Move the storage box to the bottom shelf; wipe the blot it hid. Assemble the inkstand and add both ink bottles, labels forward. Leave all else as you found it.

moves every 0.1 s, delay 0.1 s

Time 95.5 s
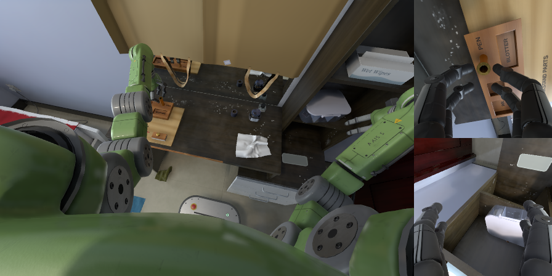C564 R654622319546584530412546508126t518426647i518574647m482574647r482426647e581615255 L436673394499600500461500408030t518523647i518477647m482477646r482523647e449601318

L500499492500460500500
L501500495500477500500
L500499498500492500500
hold
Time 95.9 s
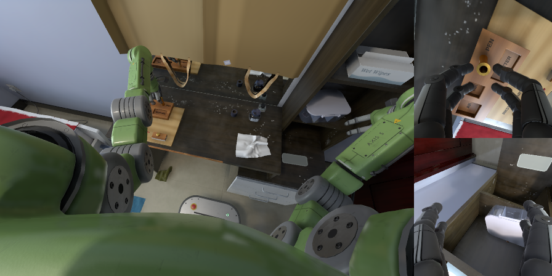C564 R654623319546584530412546508126t518426647i518574647m482574647r482426647e581615255 L436674391500600500519500402030t518523647i518477647m482477646r482523647e449602316

hold
Lt500490500i500509500
Li500510500
hold
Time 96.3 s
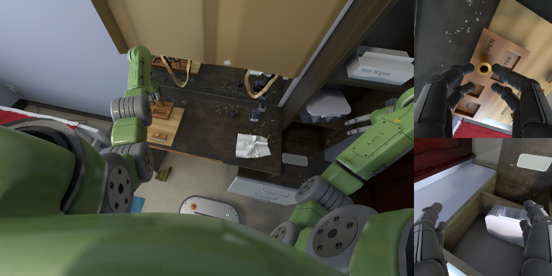C564 R654623319546584530412546508126t518426647i518574647m482574647r482426647e581615255 L436674391500600500519500402022t518518647i518480647m482477646r482523647e448602315

Lt500493498
L500500499t500490497i500506499
Lt500488495i500508498
Lt500486494i500511497
Lt500485493i500514496
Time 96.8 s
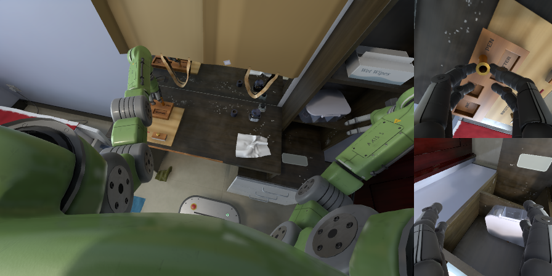C564 R654623319546584530412546508126t518426647i518574647m482574647r482426647e581615256 L436674391500600500519500402015t518514647i518484648m482477646r482523647e448602316

Lt500484493i500515495
Li500516495
hold
hold
L500499502500513500500
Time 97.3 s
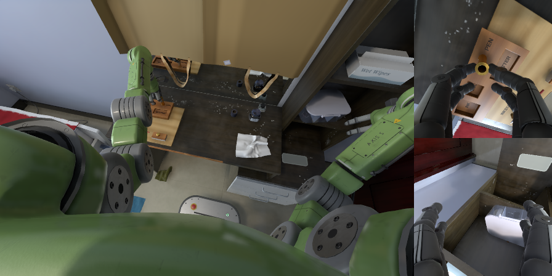C564 R654623319546584530412546508126t518426647i518574647m482574647r482426647e581615256 L436674391500600500519500402014t519513647i518484648m482477646r482523647e448602315

L500499504500527500500
L500499506500539500500
L502499506500546500500
L503499506500549500500
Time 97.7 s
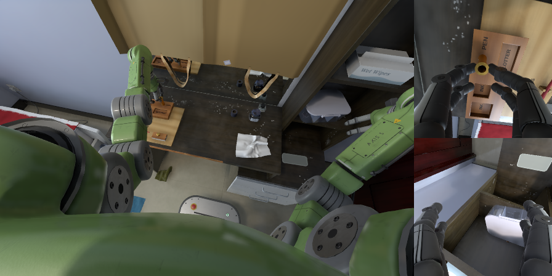C564 R654623319546584530412546508126t518426647i518574647m482574647r482426647e581615256 L436674393500600500484500401014t519513647i518483648m482477646r482523647e448602317

L505499505500549500500
L506499505500549500500
L507499503500549500500
L508499502501549500500
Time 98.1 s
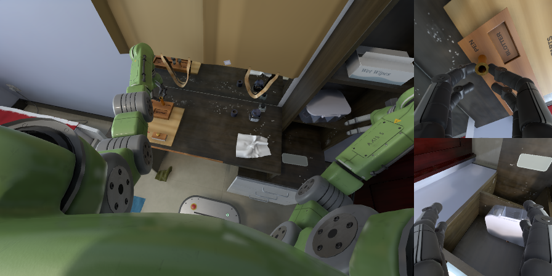C564 R654622319546584530412546508126t518426647i518574647m482574647r482426647e582615255 L437674396500600500423500436014t518513647i518483648m482477646r482523647e449602320

L508499500501549501500
L507499499500543501500
L506499498499534500500
L503499498500520500500
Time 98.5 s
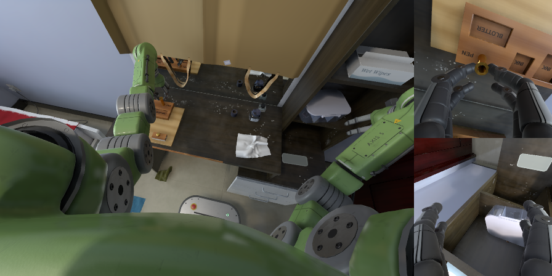C564 R654623319546584530412546508126t518426647i518574647m482574647r482426647e581615255 L440674397500600501400500500014t519513647i518483648m482477646r482523647e450604320

hold
hold
hold
Lt500501500i500502499
Lt500501500i500501500
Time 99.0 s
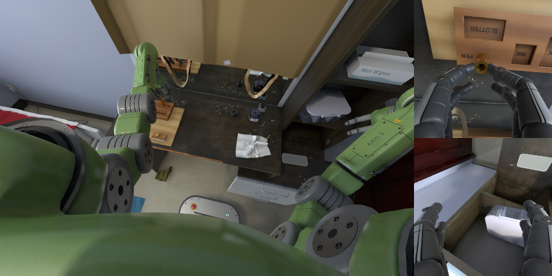C564 R654623319546584530412546508126t518426647i518574647m482574647r482426647e581615255 L441674397500600501402500517015t519512646i518482648m482477646r482523647e451604320

Li500499500m500499500r500501500
L499500498500498500500t500501500i500499500m500498500r500502500
L497500498500485500500t500502500i500498500m500497500r500503500
L495499499500470500500t500503500i500498500m500496500r500504500e498498502
L493498498500456500500t500508500i500494499m500495500r500505500
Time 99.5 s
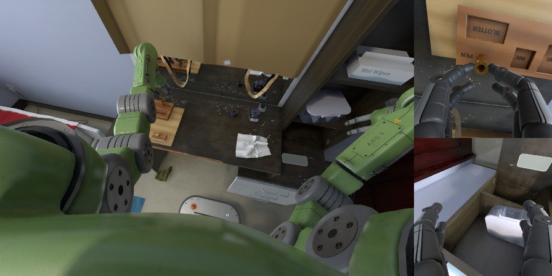C564 R654622319546584530412546508126t518426647i518574647m482574647r482426647e581615255 L440674397500600500400500502019t519515647i518480649m482475647r482525647e450604320

L492498497500447500500t500508500i500496498m500498500r500502500
L492499495500444500500i500498498m500501500r500499500
L493499493500443500500m500503500r500497500
L494499491501443500500i500501500m500504500r500496500
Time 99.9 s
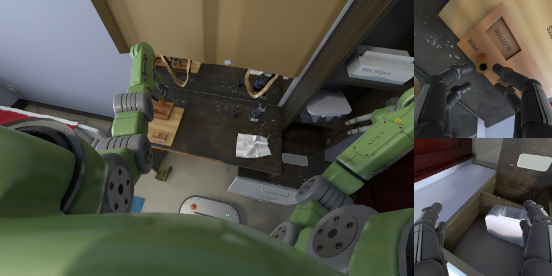C564 R654622319546584530412546508126t518426647i518574647m482574647r482426647e581615255 L437673396500600500426500432031t519523647i518476647m482473647r482527647e449602320

L496499490501444500500m500504500r500496500
L498499491500451500500
L499499493500461499500
L500500495500477499500
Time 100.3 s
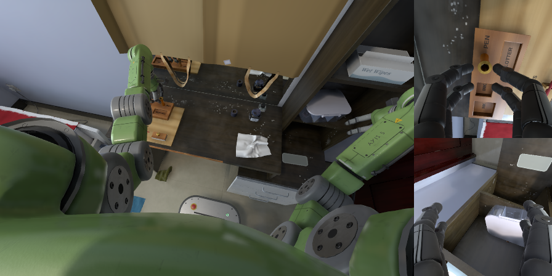C564 R654622319546584530412546508126t518426647i518574647m482574647r482426647e581615256 L436673392500600501500501400030t519523647i518477647m482477647r482523647e448601316

L500500498500492500500
hold
hold
hold
hold
